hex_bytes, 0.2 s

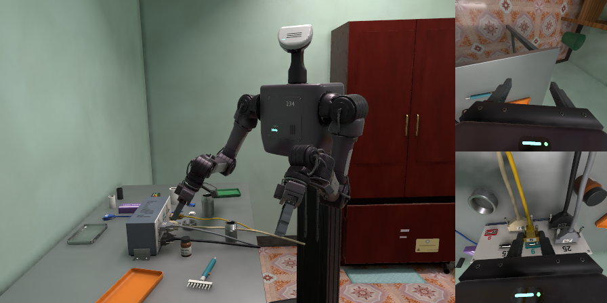R -207 465 1204, -51 86 0, -2 -1 -100, 32. L 126 371 828, -37 83 -42, -4 -47 -88, 81. Base. Camera 566, -1 19 98, 100 3 0

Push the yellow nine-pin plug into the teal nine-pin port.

7D3802817800800800CCF800800800800800800439800800800
